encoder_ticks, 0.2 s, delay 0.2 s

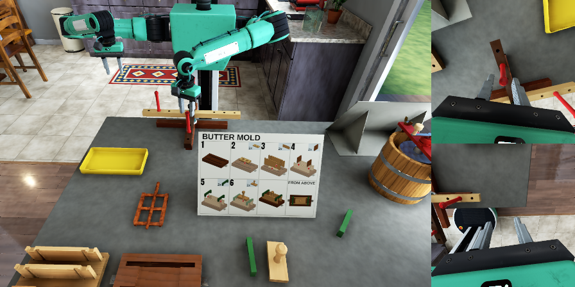R joints 106 80 -84 127 -75 105 41, 404 -385 284, 0 0 -100, 15 -99 0, 46. L joints 111 8 -111 85 113 -75 43, 589 -50 201, 0 0 -100, -45 -89 0, 37. Torso joints 587. Base. Camera 1465 60 787, -76 1 -65, -1 100 2
3252,2960,1091,3498,1199,3245,2512,46,3306,2135,784,3013,3330,1198,2542,37,587,0,0,2048

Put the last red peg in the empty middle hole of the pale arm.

3251,2960,1090,3498,1198,3244,2511,46,3326,2243,771,3028,3330,1171,2526,37,587,0,0,2048
